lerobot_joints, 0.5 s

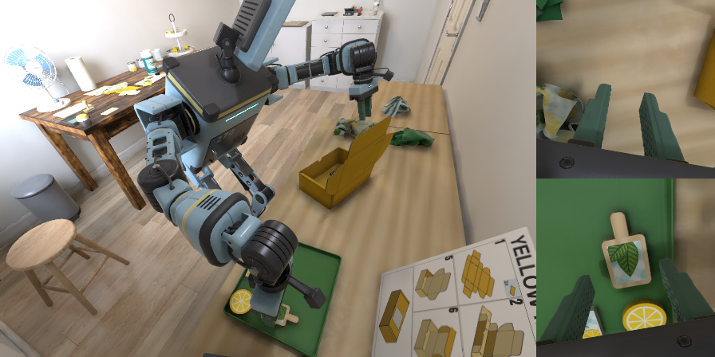R joints 129 36 -89 43 89 -95 -14, 678 -411 53, -1 -1 -100, 37 -93 1, 62. L joints 132 58 -75 109 90 -98 42, 535 300 150, 26 -4 -96, -15 -99 0, 28. Torso joints 280. Base. Camera 836 -555 594, -53 54 -66, 75 66 -7
{"right_j1.pos": 129.0, "right_j2.pos": 35.5, "right_j3.pos": -89.2, "right_j4.pos": 43.3, "right_j5.pos": 89.4, "right_j6.pos": -95.3, "right_j7.pos": -13.8, "right_grip.pos": 56, "left_j1.pos": 131.7, "left_j2.pos": 58.4, "left_j3.pos": -74.6, "left_j4.pos": 108.9, "left_j5.pos": 89.8, "left_j6.pos": -97.5, "left_j7.pos": 41.9, "left_grip.pos": 26, "t1.pos": 279.7, "forward.pos": 0.0, "left.pos": 0.0, "turn_left.pos": 0.0}

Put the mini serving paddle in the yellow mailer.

{"right_j1.pos": 127.5, "right_j2.pos": 34.6, "right_j3.pos": -93.3, "right_j4.pos": 42.1, "right_j5.pos": 91.9, "right_j6.pos": -91.0, "right_j7.pos": -13.5, "right_grip.pos": 56, "left_j1.pos": 132.1, "left_j2.pos": 58.3, "left_j3.pos": -74.4, "left_j4.pos": 108.9, "left_j5.pos": 90.0, "left_j6.pos": -97.8, "left_j7.pos": 41.9, "left_grip.pos": 26, "t1.pos": 277.3, "forward.pos": 0.0, "left.pos": -0.1, "turn_left.pos": 0.0}
